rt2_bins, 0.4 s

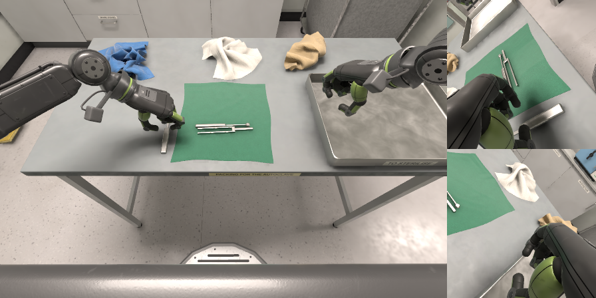R 456 -266 942, 1 0 -100, 91 42 1, 16, tips 17 25 106, 17 69 108, 6 43 74, -10 41 66, -21 40 59. L 446 157 852, 0 -1 -100, -7 100 -1, 17, tips 17 -25 106, 17 -69 108, 6 -44 74, -10 -40 66, -22 -39 60. Base. Head 0 58. Camera 91 0 1325, 53 0 -85, 0 -100 0

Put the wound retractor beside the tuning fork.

0 128 128 128 128 128 128 211 128 128 128 128 128 128 128 128 128 128 128 128 128 128 128 128 132 126 127 128 119 211 128 128 128 128 128 128 128 128 128 128 128 128 128 128 128 128 128 128 128 128
